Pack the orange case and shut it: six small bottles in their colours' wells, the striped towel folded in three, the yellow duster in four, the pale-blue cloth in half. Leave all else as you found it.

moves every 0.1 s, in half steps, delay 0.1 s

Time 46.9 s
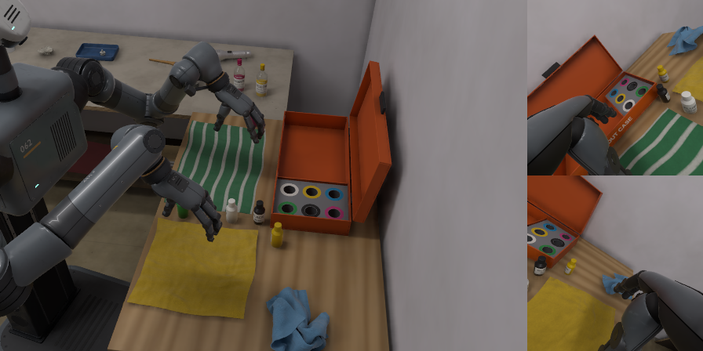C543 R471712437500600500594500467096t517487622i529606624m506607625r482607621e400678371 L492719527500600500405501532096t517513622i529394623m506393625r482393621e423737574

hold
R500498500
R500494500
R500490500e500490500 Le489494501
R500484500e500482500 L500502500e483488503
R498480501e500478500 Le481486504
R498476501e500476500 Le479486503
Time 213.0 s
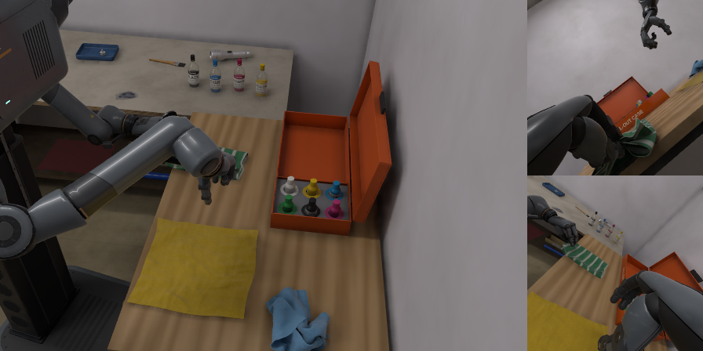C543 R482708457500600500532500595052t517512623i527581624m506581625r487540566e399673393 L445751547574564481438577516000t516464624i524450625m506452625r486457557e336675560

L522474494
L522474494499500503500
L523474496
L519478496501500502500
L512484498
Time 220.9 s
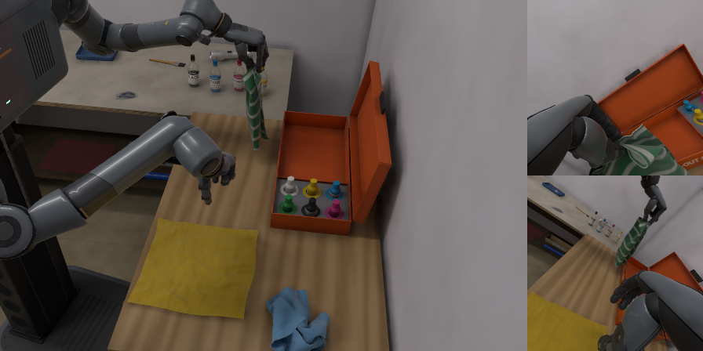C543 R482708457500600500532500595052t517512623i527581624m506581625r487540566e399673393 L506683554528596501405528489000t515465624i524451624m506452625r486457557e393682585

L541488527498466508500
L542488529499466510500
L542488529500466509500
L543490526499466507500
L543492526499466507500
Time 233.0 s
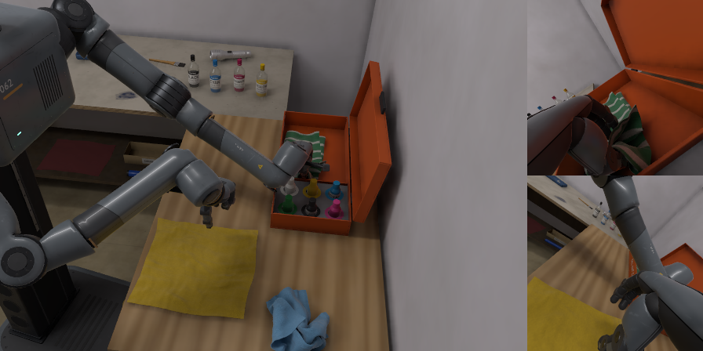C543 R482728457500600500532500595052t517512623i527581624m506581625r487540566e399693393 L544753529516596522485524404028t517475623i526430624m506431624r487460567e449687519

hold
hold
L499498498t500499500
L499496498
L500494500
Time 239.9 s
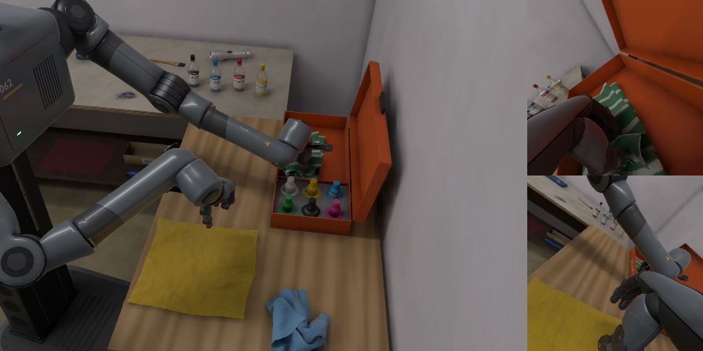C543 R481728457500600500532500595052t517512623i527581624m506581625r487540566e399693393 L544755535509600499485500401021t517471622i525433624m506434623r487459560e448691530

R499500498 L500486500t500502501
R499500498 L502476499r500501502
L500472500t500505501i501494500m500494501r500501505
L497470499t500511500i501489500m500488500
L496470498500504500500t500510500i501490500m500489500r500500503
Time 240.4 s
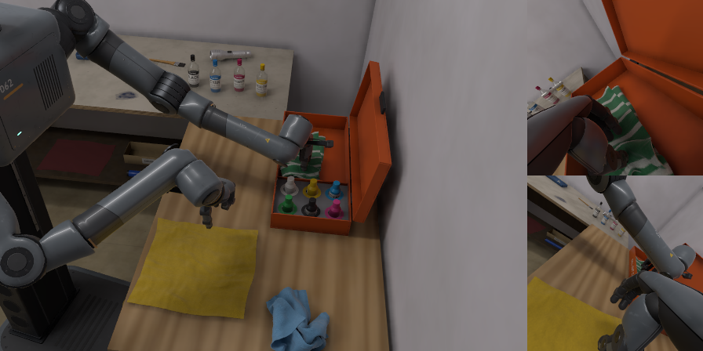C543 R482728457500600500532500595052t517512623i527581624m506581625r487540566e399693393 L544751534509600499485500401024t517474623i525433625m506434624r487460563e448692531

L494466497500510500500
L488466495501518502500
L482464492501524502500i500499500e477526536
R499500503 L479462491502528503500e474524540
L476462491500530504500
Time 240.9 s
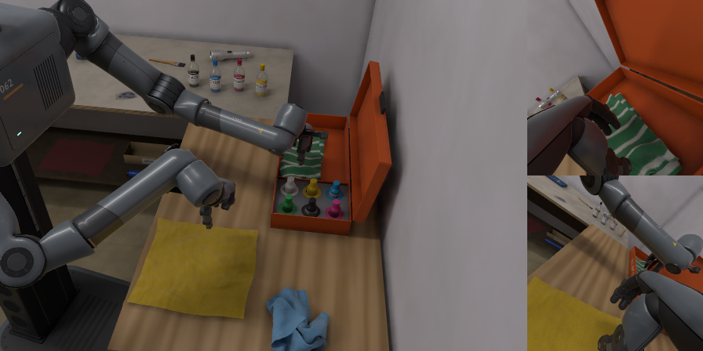C543 R482728457500600500532500595052t517512623i527581624m506581625r487540566e399693393 L541741533508600498473501404046t517485623i526422625m506422624r487460567e443697537

L479466491500528504500
L484474493501522502500
L490484494501514502500
hold
hold
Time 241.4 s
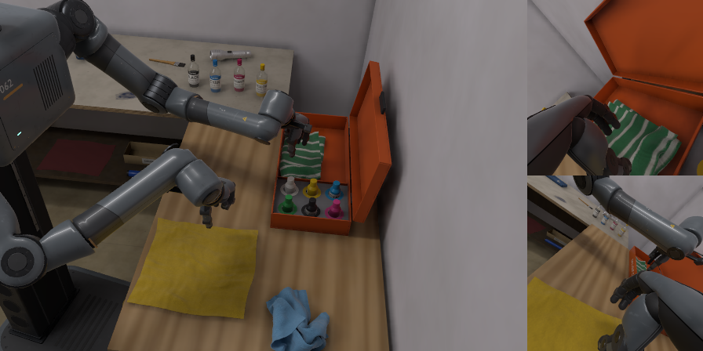C543 R481728457500600500532500595052t517512623i527581624m506581625r487540566e399693393 L536733531505600498452501412047t517485623i526422625m506422624r487460567e438701544

hold
L500498500
L500500500500502500500
L502502503500510500500
L507504508500520500500
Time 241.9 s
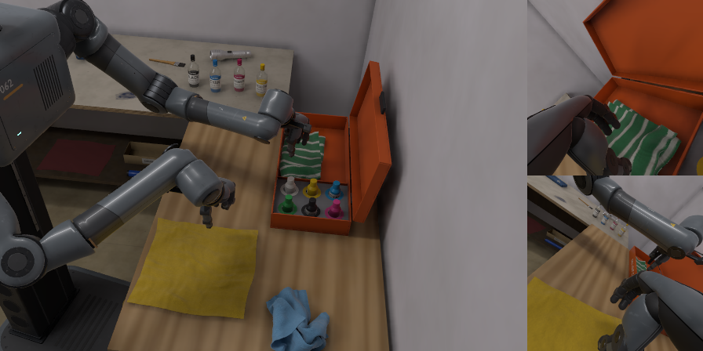C543 R482728457500600500532500595052t517512623i527581624m506581625r487540566e399693393 L536733531505600498451501413047t517485623i526422625m506422624r487460567e438701544

L510506513500528500500
L509508516501532502500
L509508516503534501500
L511508515503534501500
L511508515501534502500
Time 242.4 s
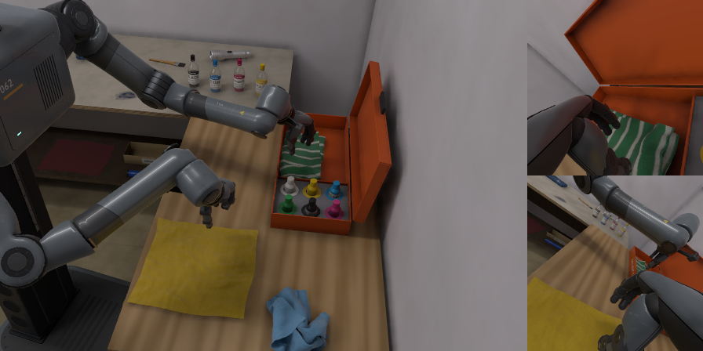C543 R482728457500600500532500595052t517512623i527581624m506581625r487540566e399693393 L538735534503600498431501428047t517485623i526422625m506422624r487460567e435702551

L511508515501534502500
L511508515500534500500
L511506515500534500500
L509508516501534502500e494490533
L510508513501534502500e495488532
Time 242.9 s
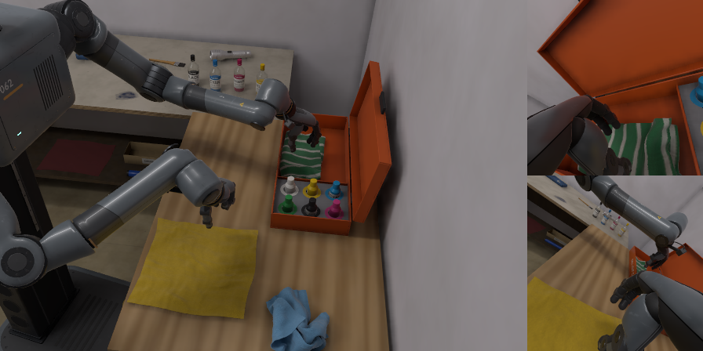C543 R482728457500600500532500595052t517512623i527581624m506581625r487540566e399693393 L541738538501600499411501454047t517485623i526422625m506422624r487460567e433701559

L509510511500534500500
R499498498 L508514509500532500500
L508520509500526500500
L507526508500520500500
L504530507500518500500
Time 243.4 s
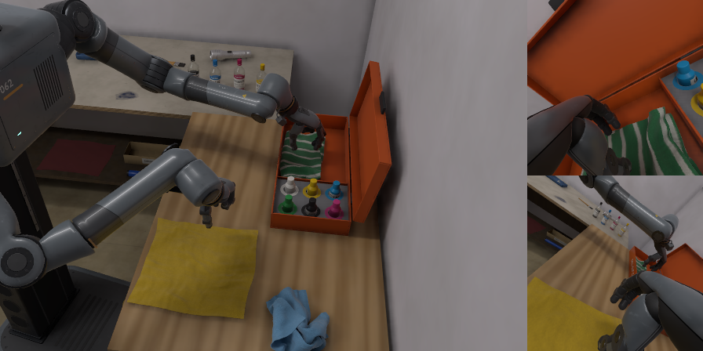C543 R481728457500600500532500595052t517512623i527581624m506581625r487540566e399693393 L543741541500600500402500482047t517485623i526422625m506422624r487460567e433699565

L502532503500516500500
L502534503500516500500
R501500502 L503532501499516498500
L503528498499516498500
R500500500 L501524493500512500500
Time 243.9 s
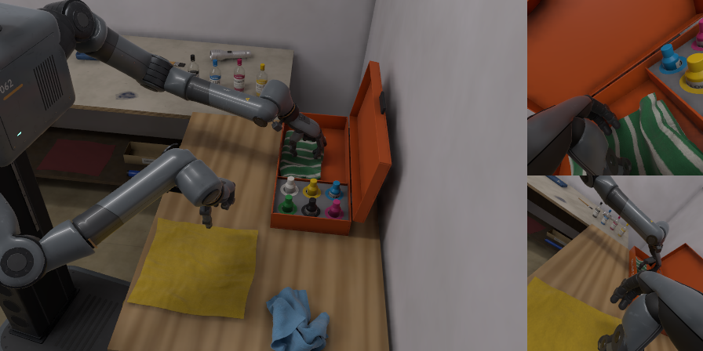C543 R481728457500600500532500595052t517512623i527581624m506581625r487540566e399693393 L544750542500600500400500499047t517485623i526422625m506422624r487460567e433698566

L499514482500506500500
L498506476
L497502474
L497500474
L497500474
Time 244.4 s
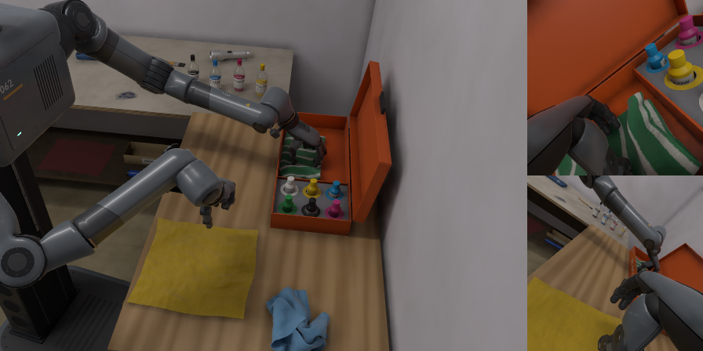C543 R482728457500600500532500595052t517512623i527581624m506581625r487540566e399693393 L544754538500600500400500504047t517485623i526422625m506422624r487460567e433699564

L496500477
L496500477
L496500477
L498500476
L498500476
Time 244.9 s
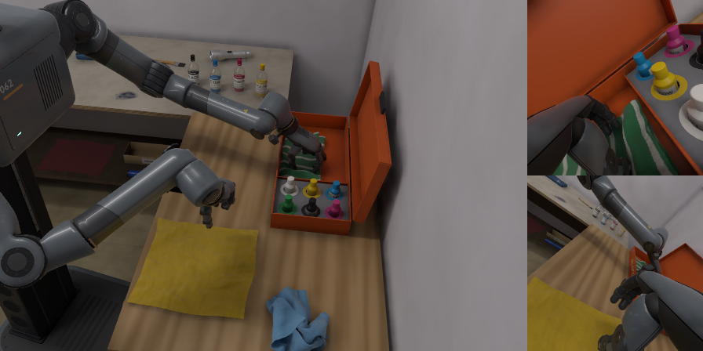C543 R482728457500600500532500595052t517512623i527581624m506581625r487540566e399693393 L543754531500600500400500504047t517485623i526422625m506422624r487460567e433700561

L498500476
L498498476
L498496476
L495488480
L496476489
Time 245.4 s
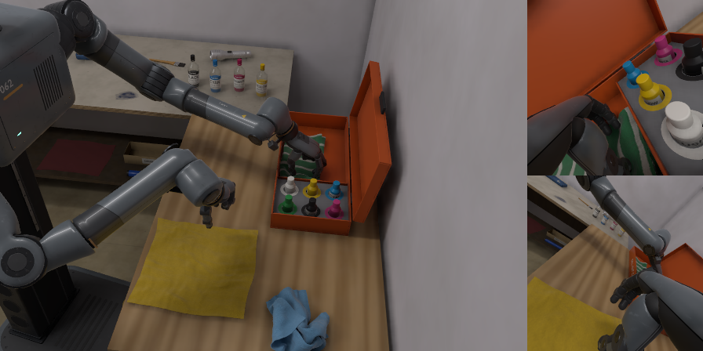C543 R482728457500600500532500595052t517512623i527581624m506581625r487540566e399693393 L543754525500600500400500504047t517485623i526422625m506422624r487460567e434701558

L496466498
L497460502
L498460504
L498460504
L498464504
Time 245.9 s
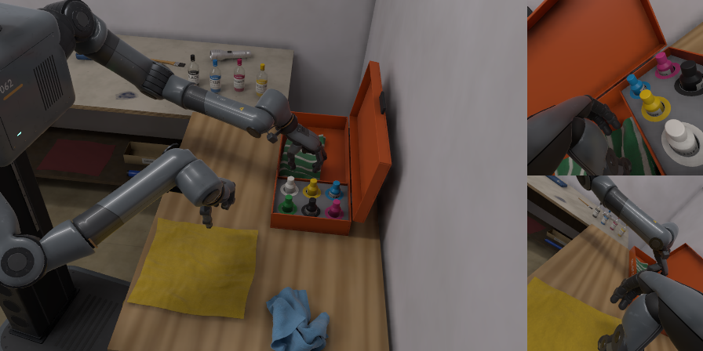C543 R482728457500600500532500595052t517512623i527581624m506581625r487540566e399693393 L542745524501600500400501504047t517485623i526422625m506422624r487460567e434701560

L498472501e504490511
L498482501
L501490502
L500498500
hold
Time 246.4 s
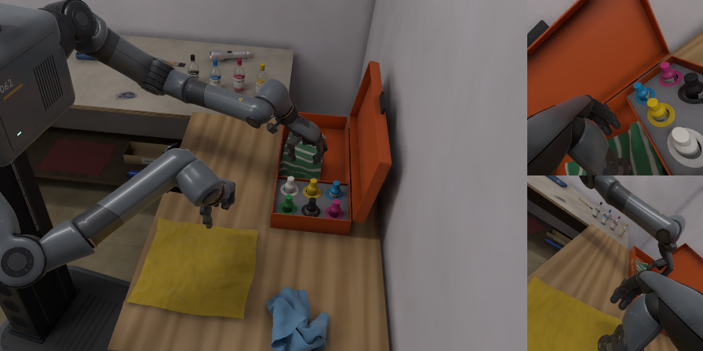C543 R482728457500600500532500595052t517512623i527581624m506581625r487540566e399693393 L541738524500600500400500504047t517485623i526422625m506422624r487460567e434699562

hold
hold
R491500489500508500500t500503500i500498500m500498500 L486496492500502500500
R482500476500516500500t500504500 L471490485
R467498459500524500500t500510499i500495500m500495499r500500498 L452482472500504500500
R461498448500532500500t500502500i500499500m500499500r500500501 L439478466500506500500
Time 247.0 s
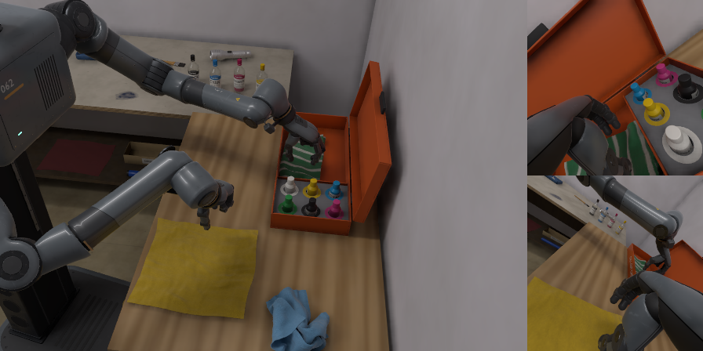C543 R480728455500600500538500593049t517514623i527579624m506580625r487540566e396694391 L538738522500600500400500505047t517485623i526422625m506422624r487460567e432700563

R458500446500534500500t500498500r500500501 L434476461500506500500
R459500448500534500500 L435476463501504502500
R459502448500534500500 L435478463501504502500
R461504451500534500500 L434482464500504500500
R460506458499534503500 L431488463500504500500
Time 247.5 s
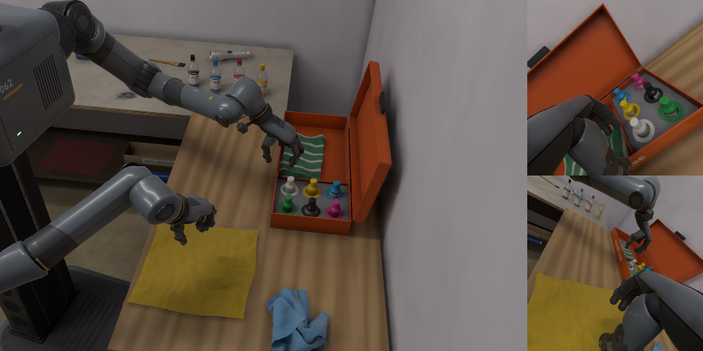C543 R469728440501600500564499577047t517515623i526578624m506578625r487540567e376698382 L521731513501600500400501509047t517485623i526422625m506422624r487460567e424704566

R462510466499534503500 L428496463501504502500
R469514474500532500500 L427506461
R472514479500530500500 L424512460
R472516484500530500500 L423516461e463514500
R472518484500530500500 L422518459e463514500
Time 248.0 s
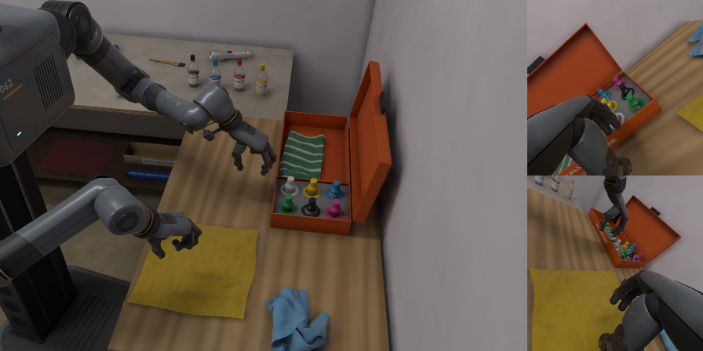C543 R459731432500600501585500553047t517515623i526578624m506578625r487540567e360701381 L501731503501600500401501512047t517485623i526422625m506422624r487460567e414709566

R472518486498530501500 L423518461e464514497
R472518486498530501500 L423516461
R472520486500530500500 L423516461
R471520485500532500500 L422516459
R471520485500532500500 L422518459
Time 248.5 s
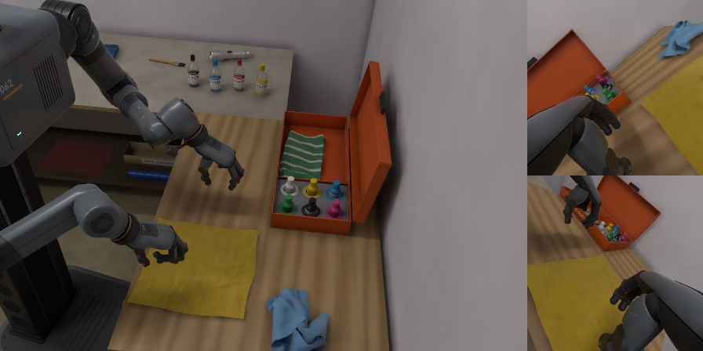C543 R452735428500600500595500530047t517515623i526578624m506578625r487540567e347704386 L482735493501600500401501511047t517485623i526422625m506422624r487460567e404713566

R472518486500530500500 L422518459
R473520485498530501500 L423518461
R474522487498530501500 L424518463
R478524490500526500500 L433522467e475504493
R481524490500520500500 L445528472
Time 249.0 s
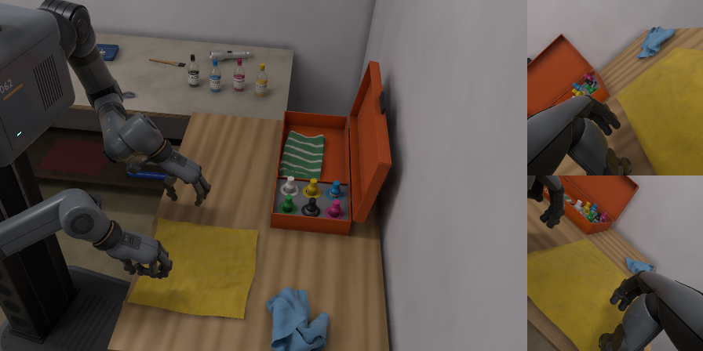C543 R444741424500600500600500501047t517515623i526578624m506578625r487540567e336708394 L461739483501600500401501511047t517485623i526422625m506422624r487460567e394715562

R484526493500512500500 L461528481
R488526495 L474528487
R491526496 L482528489
R492526498 L486528492
R493524499 L486528492
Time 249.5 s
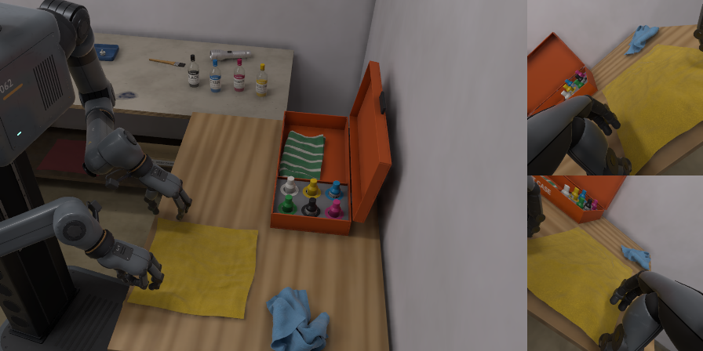C543 R440748422500600500599500488047t517515623i526578624m506578625r487540567e330708398 L449747476501600500401501511047t517485623i526422625m506422624r487460567e389716561

R495524498 L487528494
R496520500 L490522494
R496514500 L491516496
R497508499 L496510498
hold
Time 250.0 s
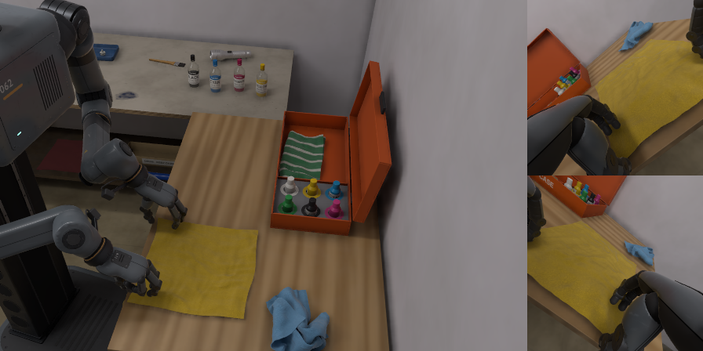C543 R438754422500600500599500488047t517515623i526578624m506578625r487540567e327707399 L446753475500600500401500511047t517485623i526422625m506422624r487460567e388716561

hold
L500498500
hold
hold
R501502502 L500502500
R503504501 L500504500
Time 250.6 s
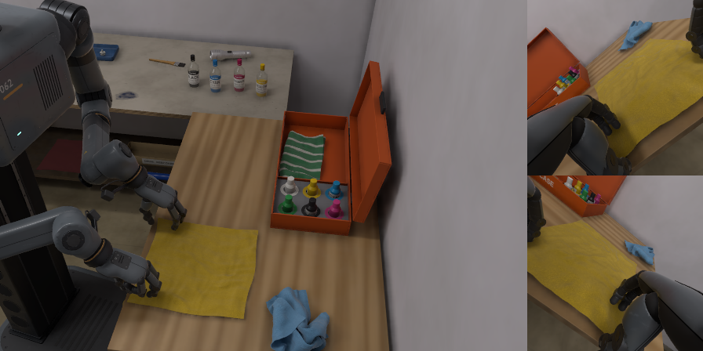C543 R438754421500600500599500488047t517515623i526578624m506578625r487540567e327707399 L446754474500600500401500511047t517485623i526422625m506422624r487460567e387716561

R503508501 L500506500
R500510500 L499508498
R500510500 L499510498
R501510502 L499508498
R503508501 L500508500
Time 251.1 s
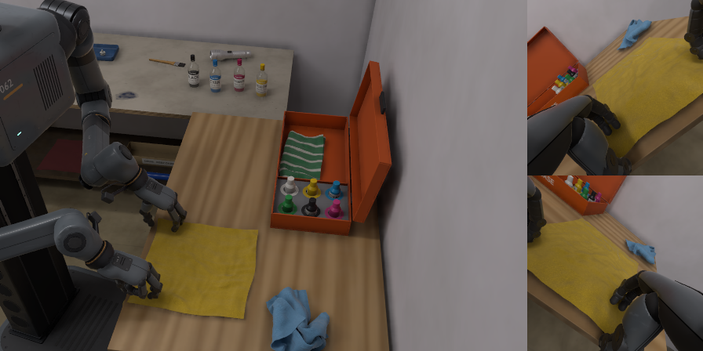C543 R438756422500600500599500488047t517515623i526578624m506578625r487540567e328708400 L446756474501600500401501511047t517485623i526422625m506422624r487460567e387716561

R502506499 L500508500
L499508498m500499501
hold
hold
hold
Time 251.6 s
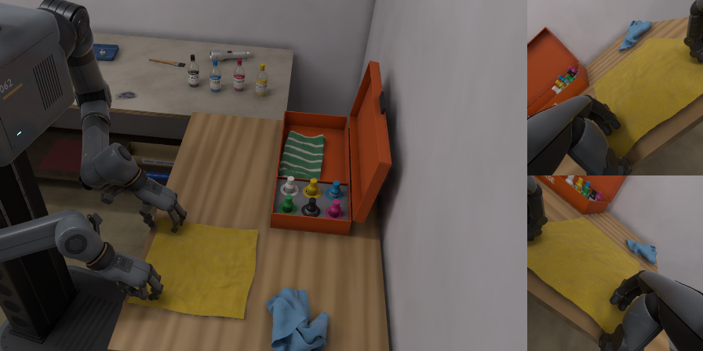C543 R438758422500600500599500489047t517515623i526578624m506578625r487540567e328708400 L446756474502600500401502511046t517485623i526422624m506422624r487460567e387716561

R500502500
R502504499 Li500499500
R502504499
hold
Lm500498501
Li500499501
hold
R500504500
R500506500 Li500498500
hold
Rm500501501
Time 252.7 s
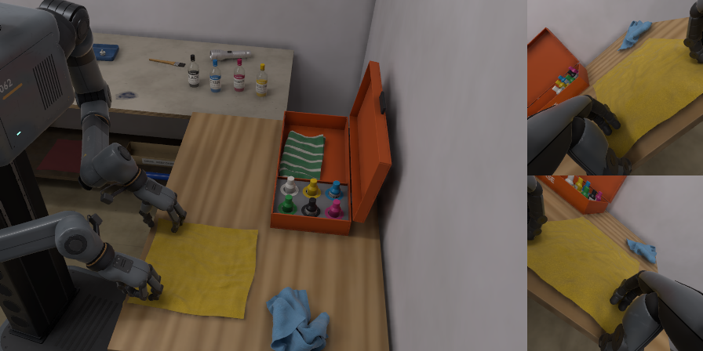C543 R439758422501600500599499489047t517515623i526578624m506578624r487540567e328708401 L446756474502600500401502511047t517485623i526422625m506421625r487460567e387716561

hold
L501508502
R502506499t500503500i500498500m500498500 Lt500497500i500502500m500502500
R504506500t500505500i500496500m500496500 L503508501t500495500i500505500m500505500
R506506499i500496500m500496500 L507508501t500495500
R506504499t500504500i500495500m500496500 L507508501t500495500i499505500m500505500
R509506500t500505500m500496500 L507508501t500496500i499505500m500505500e512500500
R511506499i500496500m500496501 L507508501t500496500i500505500m500505500
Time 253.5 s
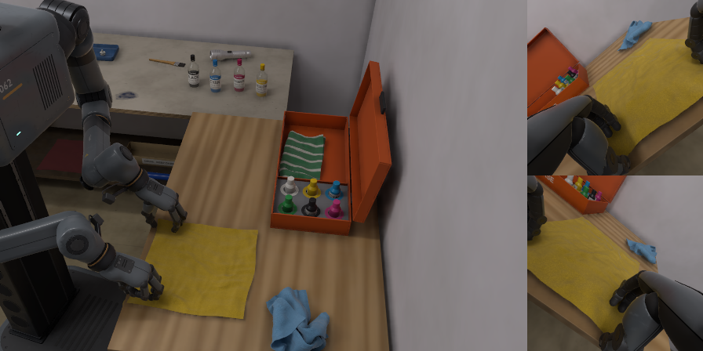C543 R439758422501600500599499488042t517516623i526574624m506574624r487540567e329708400 L447756474501600499401501511038t517481624i526426625m506426624r487460567e388716561

R511506499i500496500m500496501 L509508500t500496500i499505500m500505500
R511506499i500496501m500496501 L509508500t500496500i499505500m500505500
R512506498i500496500m500496500 L510508501t500495500i500505500m500505500
R511506499t501506500i500495500m500496500 L510508501t500495500i500505500m500505500
R508506498t500505500i500495500m500496500 L510508501t500494500i500505500m500504500
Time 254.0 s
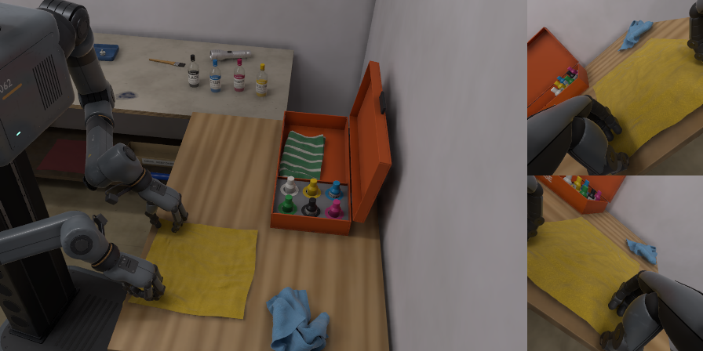C543 R442758421500600500599500488032t516519624i525567625m506567624r487540567e331709400 L449756473501600499401501511027t517477624i525433625m506434624r487460567e390716560

R511506499t500506500m500496500 L510508501t500494500i500505500m500504500
R511506499t500507500i500495500m500496501 L510508501t500493499i500505500m500504500
R511506499t501507500i500495500m500496501 L510508501t500492499i500505500m500504500
R510506497t501508500i500495500m500495500 L510508501t501492499i500505500m500505500
Rt501508500i500495500m500495500 Li500505500m500504500
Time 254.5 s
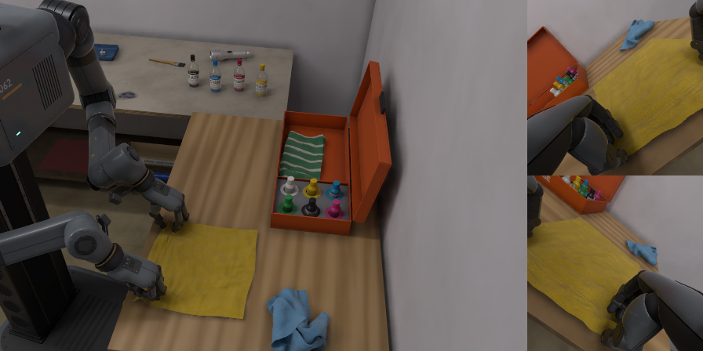C543 R443758421500600500599500488022t516522624i525560625m506560625r487540567e333710400 L451756473501600499401501511014t516471624i525441625m506441624r487460567e391717560

Rt500509499i500495500m500495500 Lt500496500i500505500m500504500
Rt500510499i499495500m500495500 Lt500496500i500505500m500504500
Rt500510499i499494500m500495500 Lt500496500i499505500m500505500
Ri499494499m500495500 Lt500495500i499506499m500505500
Rt500507500i500495499m500495500 Lt500494500m500505500
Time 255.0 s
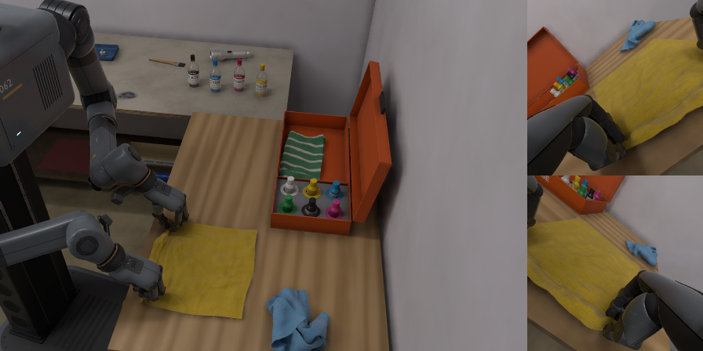C543 R444758421500600500599500489006t516531624i524553625m506552625r487540567e334710400 L451756473501600499401501511001t517465624i524447625m506447625r487460567e391717559

Rt500506500 Lt500495500i500503499
Rt500508499 Lt501490497i499507498m500504498r500500499
Rt501511497i500494498m500495498r500500499 Lt502482494i499512496m500508496r500500497
Rt502518494i499490496m500491496r500500497 L500508500t502476491i499515494m500511494
Rt503524491i499487495m500489494 Lr500500497
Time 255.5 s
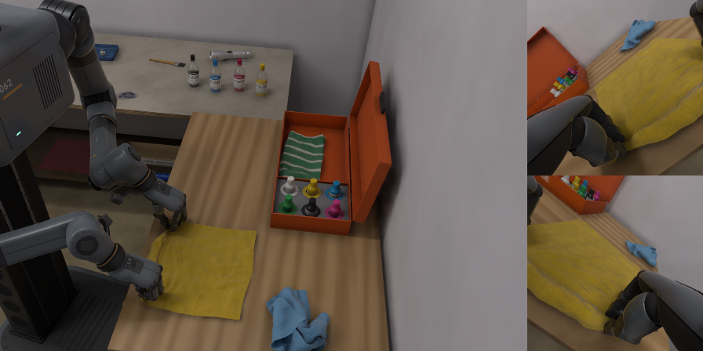C543 R444758421501600500599500488000t516533625i524551625m506549625r487540567e334710400 L451756473501600500401501511000t517463624i524449625m506450625r487460566e391717559

Rr500500497 L501508502r500500497
R502502499r500500497 L504502502r500500497
R503496498t503524491r500500497 L505496502r500500497
R505490497r500500497 L507490501r500500497
R506482499r500500497 L506482499
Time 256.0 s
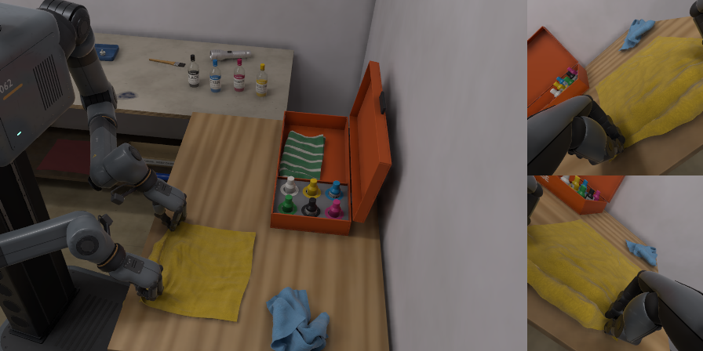C543 R445757421500600500599500488000t516535624i524549624m506548625r487541562e334710400 L452755473500600500401500511000t516458623i524451625m506455623r487460561e391717559

R504480500 L504480500r500499498
R504480500r500501497 L504480500r500499498
R507480501 L506480499
R507482501 L506482499r500499499
R504486500r500501499 L504486500r500499499
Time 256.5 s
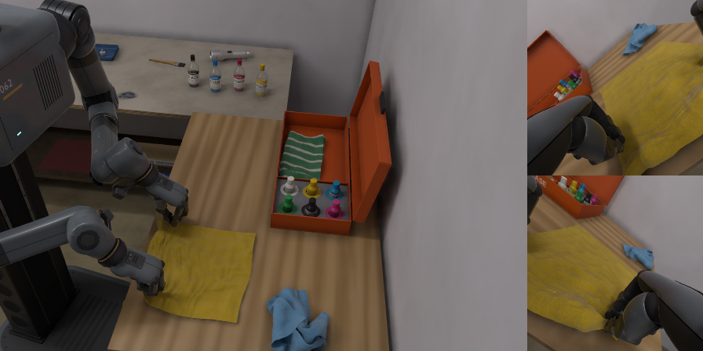C543 R446752421500600500599500488000t516535624i524549624m506548625r487541557e336710399 L453750473500600500401500511000t516458623i524450625m506455623r487459558e393717558

R502490499 L503490501t501494498i500502499m500498500r500499500
Lt501496499i500501499m500497500r500499500
Rr500501500 Lt500500499i500500499m500496501r500500501
Li500501499m500497501r500501503
Lr500501504
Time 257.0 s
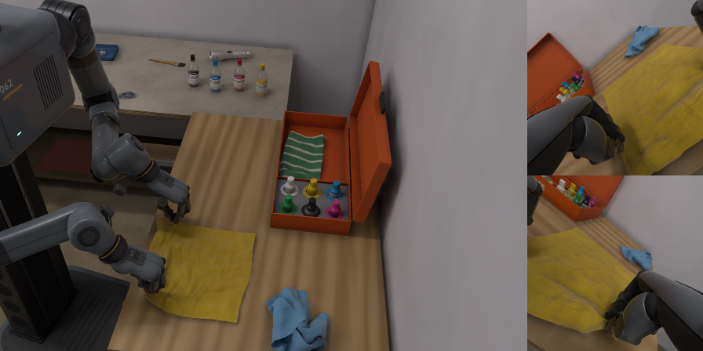C543 R447750421500600500599500488000t516535624i524549624m506548625r486543556e336710398 L454748473500600500401500511000t517458623i524448625m506452623r486458557e393717558

Lt500501500i500499500m500497501
L497502499t500511502i501489502m500486503r500501503
L496504498t500525502i502476502m500473503r500501505
L494506497t500530500i502475500m500473500r500501505
L494506497501500497500t500522499i502484499m500481499
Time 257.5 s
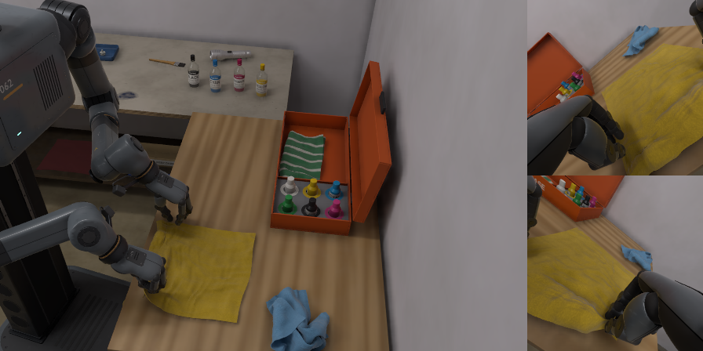C543 R447750421500600500599500488000t516535624i524549624m506548625r486543556e336710398 L453749473500600500401500511015t516469624i525437626m506437626r487459563e393717558

L495506498i501488498m500489498
L495506498
L494506497t500501500i500496499
L494506497i500499500
L494506497499500498500
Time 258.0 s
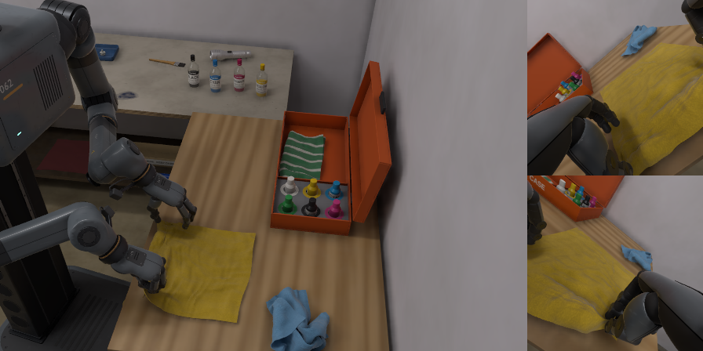C543 R447750421500600500599500488000t516535624i524549624m506548625r486543556e336710398 L452750472502600500401502511058t516491623i527416625m506416624r487460566e392717557

L494506497
L494506497
L494506497
L494506497
L495506498501500497500
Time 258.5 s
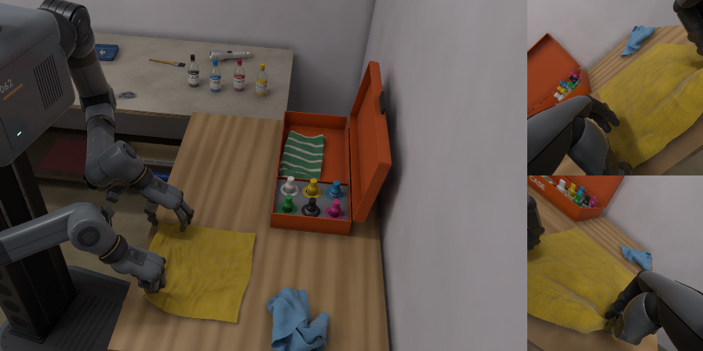C543 R447750421500600500599500488000t516535624i524549624m506548625r486543556e336710398 L450752471502600500401502511058t516491623i527416625m506416624r487460566e391717557

L495504498
L494504497
L494504497
hold
hold
